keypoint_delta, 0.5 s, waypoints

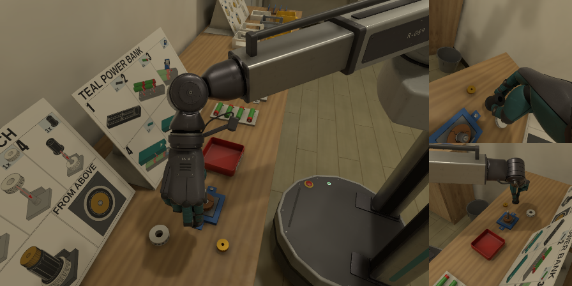R -33 452 288, 0 100 1, -1 1 -100, 22, tips 15 27 122, 24 63 123, 7 66 123, -8 28 66, -17 31 57. Camera 1358, 1 68 73, 100 -1 0

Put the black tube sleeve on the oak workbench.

R492561462498501483500500513t502514496i498491498m499495498r499501498l500501500
